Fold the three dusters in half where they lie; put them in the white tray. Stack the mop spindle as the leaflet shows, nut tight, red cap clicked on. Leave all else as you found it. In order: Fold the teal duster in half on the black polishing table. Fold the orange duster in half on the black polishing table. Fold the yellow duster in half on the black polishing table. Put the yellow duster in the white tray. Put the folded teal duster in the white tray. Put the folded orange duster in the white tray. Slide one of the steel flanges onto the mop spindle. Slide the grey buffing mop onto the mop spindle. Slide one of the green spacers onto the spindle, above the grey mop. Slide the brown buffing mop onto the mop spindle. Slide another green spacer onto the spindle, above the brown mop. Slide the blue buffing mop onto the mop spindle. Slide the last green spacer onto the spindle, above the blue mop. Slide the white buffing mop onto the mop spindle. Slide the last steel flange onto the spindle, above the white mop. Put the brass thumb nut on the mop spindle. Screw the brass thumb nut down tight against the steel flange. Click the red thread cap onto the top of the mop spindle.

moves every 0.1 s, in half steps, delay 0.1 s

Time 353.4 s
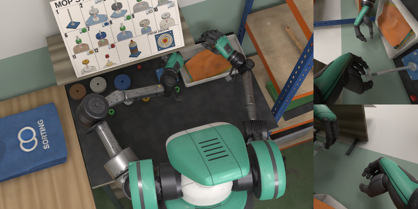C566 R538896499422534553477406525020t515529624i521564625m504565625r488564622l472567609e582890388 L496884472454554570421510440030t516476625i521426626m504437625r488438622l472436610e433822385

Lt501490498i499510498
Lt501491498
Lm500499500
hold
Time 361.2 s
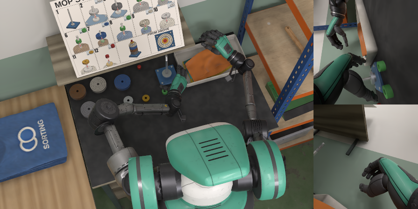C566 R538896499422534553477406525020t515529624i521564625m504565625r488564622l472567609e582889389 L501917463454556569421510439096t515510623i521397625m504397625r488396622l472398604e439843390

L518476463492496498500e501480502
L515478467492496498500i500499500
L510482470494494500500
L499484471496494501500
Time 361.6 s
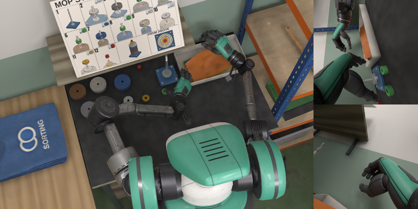C566 R538896499422534553477406525020t515529624i521564625m504565625r488564622l472567609e582890388 L505912455452559565423508436096t515510623i521398626m504397625r488396622l472398604e439839390

L490488468496494499500
L474488464498494499500
L463488461498492499500
L451490460499490498500e462484478
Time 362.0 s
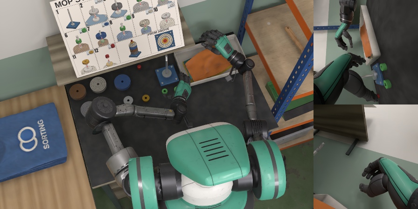C566 R538896499422534553477406525020t515529624i521564625m504565625r488564622l472567609e582890388 L501910448450561561426506433096t515510623i521397625m504397625r488396622l472398604e434838388

L442490462499490498500
L437492463500492500500
L435494466500492500500
L435496470498492499500e443510450
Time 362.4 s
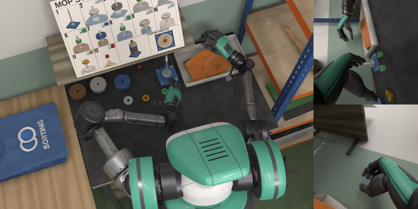C566 R538896499422534553477406525020t515529624i521564625m504565625r488564622l472567609e582889389 L489908439447562558431507428096t515510623i521397625m504397625r488396622l472398604e423836380

L436498477498492499500e444514446
L437500481500492500500e448514445
L437500481500492500500e450518439
L436498483500494500500e455512436
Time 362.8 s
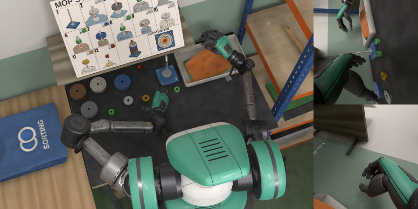C566 R538896499422534553477406525020t515529624i521564625m504565625r488564622l472567609e582889389 L475908434444563554435507424096t515510623i521397625m504397625r488396622l472398604e412839368

L436498485500494500500e460512433
L433498486498494499500e463512428
L433500486498494501500e467508429
L433500486499494502500e472502433
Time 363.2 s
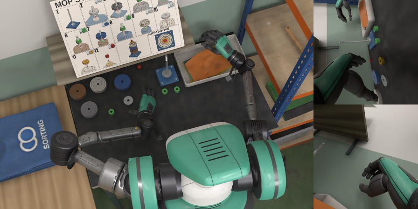C566 R538896499422534553477406525020t515529624i521564625m504565625r488564622l472567609e582889389 L461908431442564551438507421096t515510623i521397625m504397625r488396622l472398604e403841352

L435498487500494500500e475502429
L437498489500494500500e480508428
L437500489500494500500
L437500489
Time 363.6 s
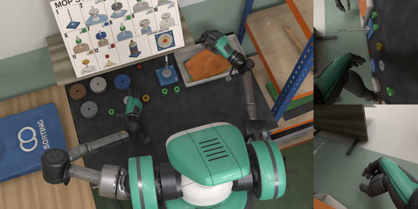C566 R538896499422534553477406525020t515529624i521564625m504565625r488564622l472567609e582889389 L447908428440564548442507419096t515510623i521397625m504397625r488396622l472398604e399842337

L440500492500496500500
L444500493
L446500494500496500500
L445504496500496500500
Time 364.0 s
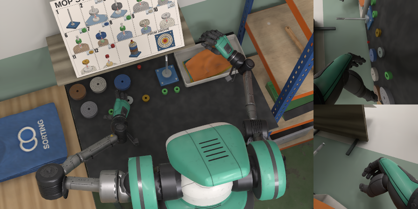C566 R538896499422534553477406525020t515529624i521564625m504565625r488564622l472567609e582889389 L435908426439564547444507418096t515510623i521397625m504397625r488396622l472398604e398842326

L449508499
L452512500500498500500
L452514502500496500500
L455514505
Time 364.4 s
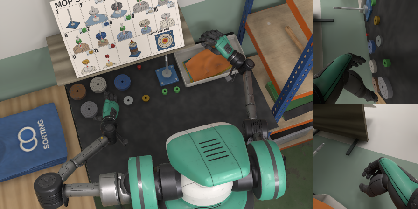C566 R538896499422534553477406525020t515529624i521564625m504565625r488564622l472567609e582889389 L424910426438564545446507416096t515510623i521397625m504397625r488396622l472398604e398841321

L457512505
L462512504500498500500
L466512503
L481506503
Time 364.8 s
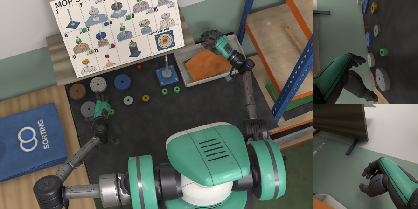C566 R538896499422534553476406525020t515529624i521564625m504565625r488564622l472567609e582889389 L415913427437564544447507415096t515510623i521397625m504397625r488396622l472398604e398841319

L493502502
hold
hold
L495504503
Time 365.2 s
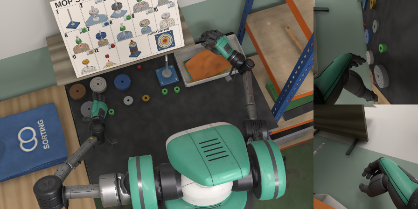C566 R538896499422534553477406525020t515529624i521564625m504565625r488564622l472567609e582889389 L413914427437564544447507415096t515510623i521397625m504397625r488396622l472398604e398841319

L489510510
L486516513
L486520513
L486524513499500502500
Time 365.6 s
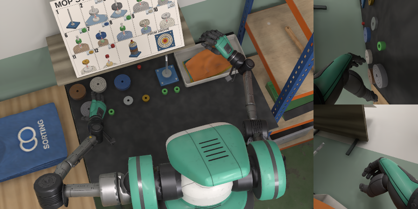C566 R538896499423534553476406525020t515529624i521564625m504565625r488564622l472567609e582889389 L410917430437564544447507415096t515510623i521397625m504397625r488396622l472398604e398842322

L487526511
L490526508
L492526506
L493524504
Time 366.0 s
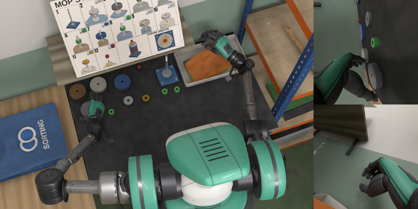C566 R538896499423534553476406525020t515529624i521564625m504565625r488564622l472567609e582889389 L408923432437564544447506415096t515510623i521397625m504397625r488396622l472398604e398843327

L495522503
hold
L500502500
hold
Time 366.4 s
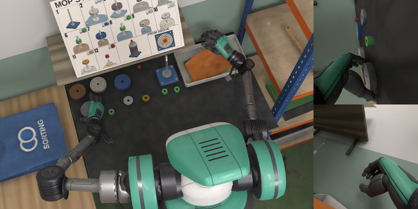C566 R538896499422534553477406525020t515529624i521564625m504565625r488564622l472567609e582889389 L407925432437564544447506415096t515510623i521397625m504397625r488396622l472398604e398843329

hold
Lt503486501
Lt504478502i501512503
Lt504478501
Lt503479499i500510502
Lt504475497i500508501
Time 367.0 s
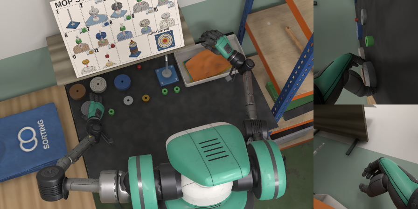C566 R538896499422534553477406525020t515529624i521564625m504565625r488564622l472567609e582889389 L407925432437564544447506415076t518492625i522405627m504397625r488396622l472398604e398843329

L500500500t505471495i500511501
Lt505471494i500512502
Lt505472493
hold
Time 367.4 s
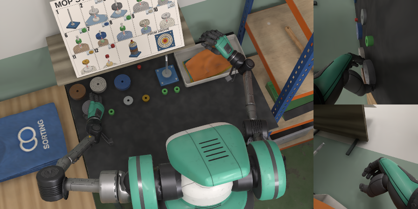C566 R538896499422534553477406525020t515529624i521564625m504565625r488564622l472567609e582889389 L407925432437564544447506415070t519484625i523400626m504397625r488396622l472398604e398843329

Lt504476495
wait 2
Lt501497500i499513503
Lt500499500i500504501
Lt500499500i500499500
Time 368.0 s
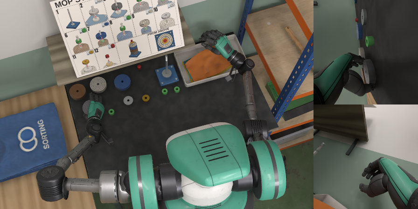C566 R538896499422534553477406525020t515529624i521564625m504565625r488564622l472567609e582889389 L407925432437564544447506415074t518486625i522399626m504397625r488396622l472398604e398843329

Lt501498499m500498500r500498500l500499499
Lt501499499i500498499m500497500r500497500l500498499
Lt501501500i500499500m500497500l500497498
L502500501t500505500i500499500
L501500502t499515499
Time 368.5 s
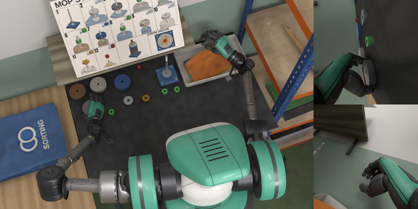C566 R538896499422534553477406525020t515529624i521564625m504565625r488564622l472567609e582889389 L407925432437564544447506415078t518488624i522395625m504394625r487393621l473398603e398843329

L503500505t498526498i499498499
L505500505t498525497i499499500
L507500504t498514497
L507500504t499500500
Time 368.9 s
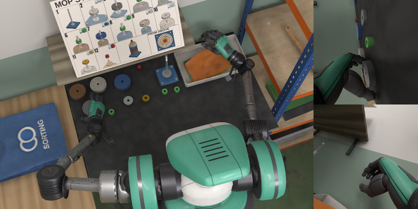C566 R538896499422534553476406525020t515529624i521564625m504565625r488564622l472567609e582889389 L408926433437564544447506415096t516515622i521393624m504393625r487393621l473398604e398844330

L507500506t499494502
L505498505t500494502l499497498
L505498503
hold
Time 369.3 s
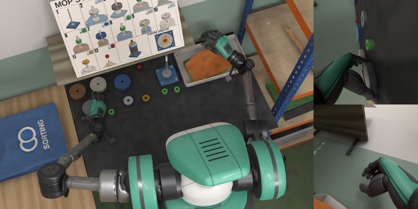C566 R538896499422534553476406525020t515529624i521564625m504565625r488564622l472567609e582889389 L409926434437564544447506415096t515510624i521396625m504393625r487393621l473398604e398844331

L502500501
Ll499497499
Li499500500m500502500r500501500l499498499
Li500501500m500503500r500502500l499500500
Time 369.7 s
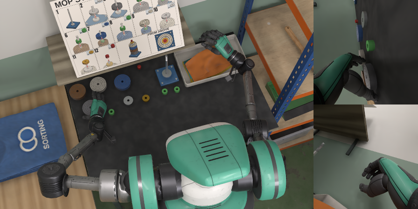C566 R538896499422534553477406525020t515529624i521564625m504565625r488564622l472567609e582889389 L410926434437564544447506415096t515510624i521396625m504393625r487393621l473397603e398844332

Lt501492501i500497499r500503500
Lt502490501i501503501
Lt502490500i501508502
Lt501494500i501506502
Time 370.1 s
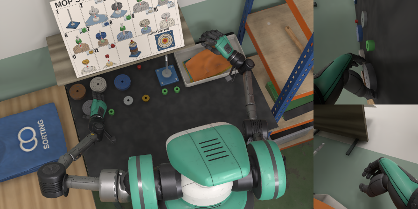C566 R538896499422534553477406525020t515529624i521564625m504565625r488564622l472567609e582889389 L410926434437564544447506415089t516501625i521397625m504396625r488396622l472398603e398844332

Lt502494500i500504501
Lt502494500i500503500
Lt502496500i500501500
L502500501t502498500i500502500
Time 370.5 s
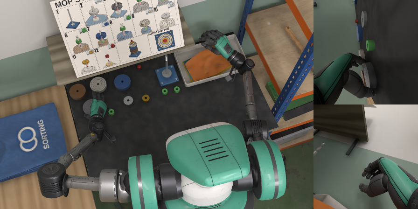C566 R538896499422534553477406525020t515529624i521564625m504565625r488564622l472567609e582889389 L409926434437564544447506415080t517496624i522404627m504396625r488397622l472398603e398844331

Li500504500
Lt503497501
Lt503495501i500505500
Li500505500
Lt503497501i499506500
Lt503499500i499508500
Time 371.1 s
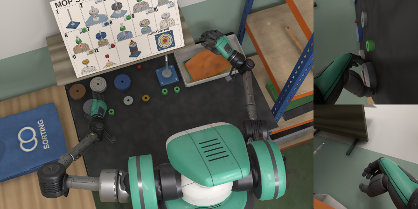C566 R538896499422534553477406525020t515529624i521564625m504565625r488564622l472567609e582889389 L410926434437564544447505415077t517495625i522410627m504396625r488397622l472398603e398844332

Lt502500500i499506500
Lt503489499i500512500
Lt504484498i500512500
Lt504483498
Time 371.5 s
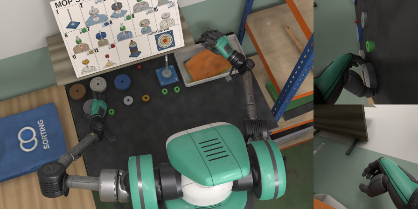C566 R538896499422534553477406525020t515529624i521564625m504565625r488564622l472567609e582889389 L410926434437564544447505415077t517496625i521413626m504396625r488397622l472398603e398844332

Lt504484499
Lt504486499i500513500
hold
hold
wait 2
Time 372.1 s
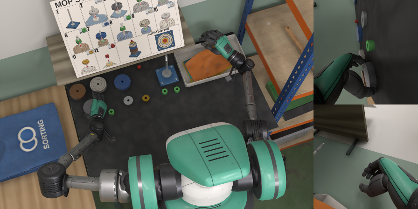C566 R538896499422534553477406525020t515529624i521564625m504565625r488564622l472567609e582889389 L410926434437564544447506415075t518494624i522411626m504396625r488397622l472398603e398844332

L500482500
L501462498
L501454498
L503458497
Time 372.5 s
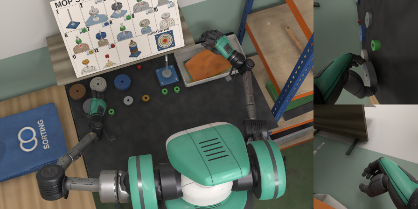C566 R538896499422534553477406525020t515529624i521564625m504565625r488564622l472567609e582889389 L410920434437564544447506415075t521494624i522411626m504396625r488397622l472398603e398843328

L513466497500502500500
L523470498
L538472498500504500500
L550472499500504500500
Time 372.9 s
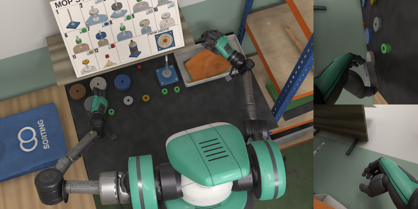C566 R538896499422534553477406525020t515529624i521564625m504565625r488564622l472567609e582889389 L415913433438564545446506416075t521494624i522411626m504396625r488397622l472398603e398842325

L560474501500506500500
L567476505500506500500
L566474507500506500500
L564474507500506500500
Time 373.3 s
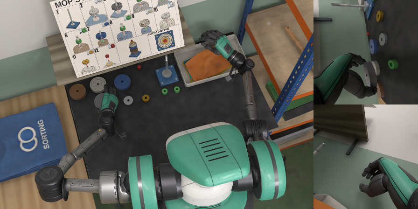C566 R538896499422534553477406525020t515529624i521564625m504565625r488564622l472567609e582889389 L428908434440564547442506419075t521494624i522411626m504396625r488397622l472398603e398842329

L560472508500506500500
L558472509500506500500e501490533
L560472510500508500500
L561470512500508500500
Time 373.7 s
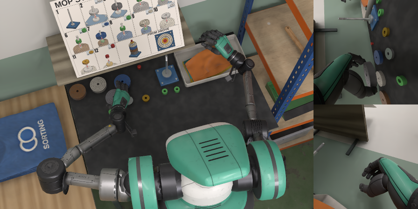C566 R538896499422534553477406525020t515529624i521564625m504565625r488564622l472567609e582889389 L441902437442564550438506422075t521494624i522411626m504396625r487397622l472398603e398841337

L559472512501508498500
L559472513501508498500
L559472513500508500500
L560470514500508500500
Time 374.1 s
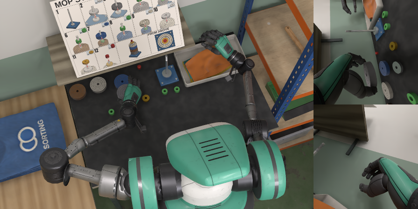C566 R538896499423534553476406525020t515529624i521564625m504565625r488564622l472567609e582889389 L454896440445564554434506425075t521494624i522411626m504396625r487397622l472398603e400839345

L558470515500508500500
L555468519502508501500
L552468522502506501500e522482549
L552466524501508498500
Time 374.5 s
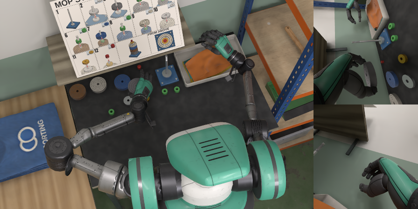C566 R538896499423534553476406525020t515529624i521564625m504565625r488564622l472567609e582889389 L466889444448563557430506429075t521494624i522411626m504396625r488397622l472398603e404837355

L551466528501508498500
L548466529500508500500
L546468531500508500500
L543470532500508500500
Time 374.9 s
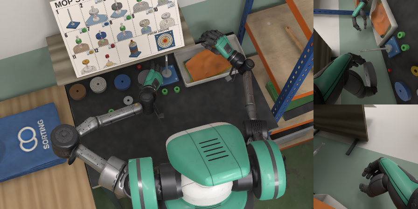C566 R538896499423534553477406525020t515529624i521564625m504565625r488564622l472567609e582889389 L476882450451564560426506433075t521494624i522411626m504396625r487397622l472398603e410833364

L541474534500506500500
L541478534500506500500
L539482533501506498500e529484532
L536484534501506498500
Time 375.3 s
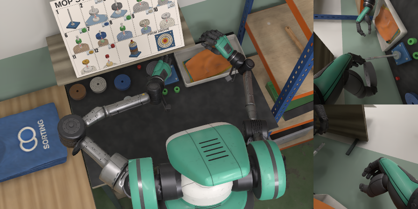C566 R538896499423534553476406525020t515529624i521564625m504565625r488564622l472567609e582889389 L485878458454564561423506436075t521494624i522411626m504396625r487397622l472398603e416831372

L533486538500506500500
L531490539
L527494540
L523500539502502499500
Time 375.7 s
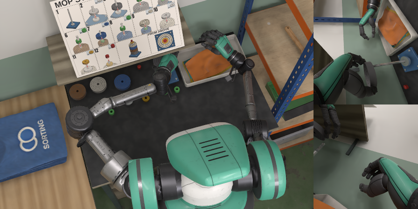C566 R538896499423534553476406525020t515529624i521564625m504565625r488564622l472567609e582889389 L492876466455564562422506438075t521494624i522411626m504396625r487397622l472398603e422829379

L517504538
L514506535
L508502523500500500500
hold
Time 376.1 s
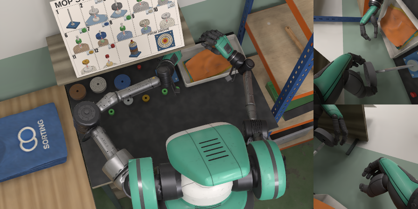C566 R538896499423534553476406525020t515529624i521564625m504565625r488564622l472567609e582889389 L494877474456564563421506439075t521494624i522411626m504396625r487397622l472398603e427830383

hold
hold
L500502500499500502500
L499504502501500504500
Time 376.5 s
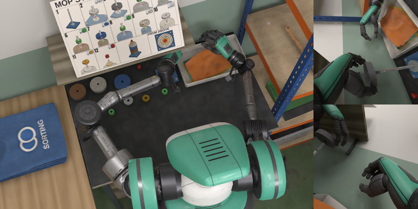C566 R538896499422534553476406525020t515529624i521564625m504565625r488564622l472567609e582889389 L495877474456564563421506439075t521494624i522411626m504396625r487397622l472398603e427830383

L499506502
L499506502501500502500
L500502500499500502500
L500500500499500502500
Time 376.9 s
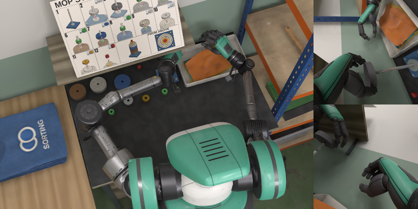C566 R538896499422534553477406525020t515529624i521564625m504565625r488564622l472567609e582889389 L495878474454562563421504439075t521494624i522411626m504396625r488397622l472398603e428831383

hold
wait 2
L501504498
L501508498
L500510500
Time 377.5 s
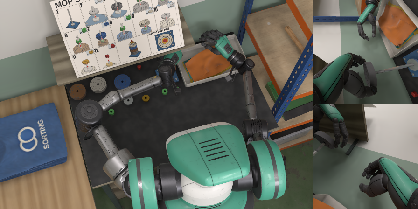C566 R538896499422534553477406525020t515529624i521564625m504565625r488564622l472567609e582889389 L495879474454562563421504439075t521494624i522411626m504396625r487397622l472398603e428831384

L500510500
L500512500e500498500
L501512498
L500510500
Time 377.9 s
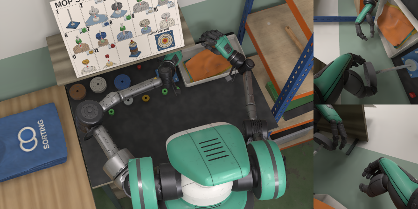C566 R538896499422534553477406525020t515529624i521564625m504565625r488564622l472567609e582889389 L494881474454562563421504439075t521494624i522411626m504396625r487397622l472398603e428832384

L501510498
L500506500
hold
hold
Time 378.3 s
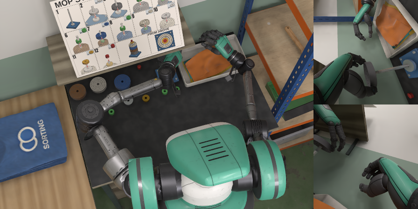C566 R538896499422534553476406525020t515529624i521564625m504565625r488564622l472567609e582889389 L494883474454562563421504439075t521494624i522411626m504396625r487397622l472398603e428832384

L501502498
L501512498
L501522498
L500530500
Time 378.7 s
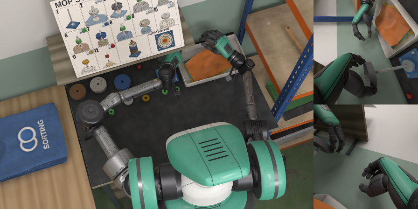C566 R538896499422534553477406525020t515529624i521564625m504565625r488564622l472567609e582889389 L495886474454562563421504439075t521494624i522410626m504396625r487397622l472398603e429834384

L500534500
L500538500
L500540500
L499544498
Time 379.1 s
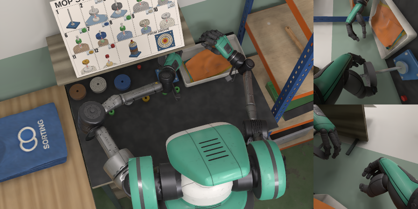C566 R538896499422534553476406525020t515529624i521564625m504565625r488564622l472567609e582889389 L495894474454562563421504439075t521494624i522410626m504396625r487397622l472398603e429839385

L499546498e507520504
L500546500
L500546500
L501544498
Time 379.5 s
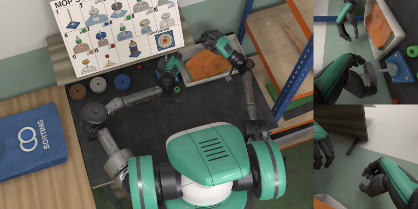C566 R538896499423534553476406525020t515529624i521564625m504565625r488564622l472567609e582889389 L495904474454562563421504439075t521493624i522410626m504396625r487397622l472398603e431844386

L500542500
L500540500
L498538499
L501532498
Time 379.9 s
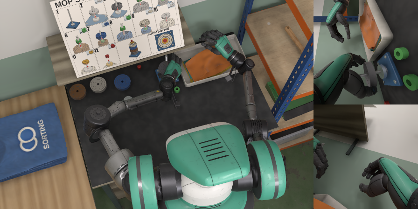C566 R538896499422534553476406525020t515529624i521564625m504565625r488564622l472567609e582889389 L494913474454562563421504439075t521493624i522410626m504396625r487397622l472398603e432849386

L501526498e507510504
L501514498
L500504500
hold
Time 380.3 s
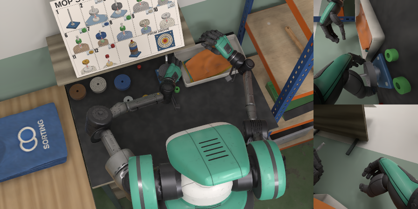C566 R538896499422534553477406525020t515529624i521564625m504565625r488564622l472567609e582890388 L494916474454562564421504439075t521493624i522410626m504396625r487397622l472398603e433851386

hold
hold
L500502500
L500506500
L500510500
